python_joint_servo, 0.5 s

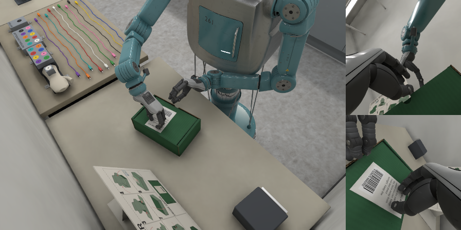R joints 57 14 -51 75 69 -69 -50, 531 -1 896, 15 4 -99, 2 100 4, 28, tips 17 26 125, 21 69 126, 4 69 125. L joints 6 13 -63 97 71 57 -72, 409 -11 906, 93 -15 -34, -33 5 -94, 15, tips 15 -31 124, 21 -61 126, 4 -61 125. Torso joints 326. Base. Camera 864 461 1700, -40 -43 -81, -65 75 -8
right.servo_j([0.999, 0.237, -0.897, 1.315, 1.203, -1.198, -0.873])
right.gripper.move(0.028)
right.move_thumb(0.017, 0.026, 0.125)
right.move_index(0.021, 0.069, 0.126)
right.move_middle(0.004, 0.069, 0.125)
left.servo_j([0.099, 0.225, -1.093, 1.692, 1.240, 1.000, -1.261])
left.gripper.move(0.015)
left.move_thumb(0.015, -0.031, 0.124)
left.move_index(0.021, -0.061, 0.126)
left.move_middle(0.004, -0.061, 0.125)
torso.move(0.326)
base.move(0.000, 0.000, 0.000)

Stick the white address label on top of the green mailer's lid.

right.servo_j([0.988, 0.236, -0.896, 1.290, 1.209, -1.183, -0.903])
right.gripper.move(0.036)
right.move_thumb(0.012, 0.018, 0.125)
right.move_index(0.022, 0.070, 0.126)
left.servo_j([0.095, 0.279, -1.103, 1.745, 1.257, 0.947, -1.241])
left.gripper.move(0.013)
left.move_thumb(0.015, -0.033, 0.124)
